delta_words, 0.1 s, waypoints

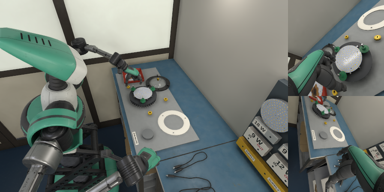R -7 644 302, 1 100 1, 47 -1 88, 62, tips 15 -6 124, 15 97 125, 6 44 75, -10 40 66, -21 39 59. L -76 695 899, 0 100 1, -98 0 -19, 57, tips 15 5 124, 15 -90 124, 7 -44 74, -10 -40 66, -22 -40 59. Base. Camera 1605, -1 67 74, 100 1 0

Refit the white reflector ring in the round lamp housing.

R right 41 down 21 away 54 ccw 6 close 18t500510500i500482485m500500500r500500500l501500500 L right 58 up 3 near 48 cw 21 close 20t499483487i500509488m500500500r500500500l500500500 B500500500
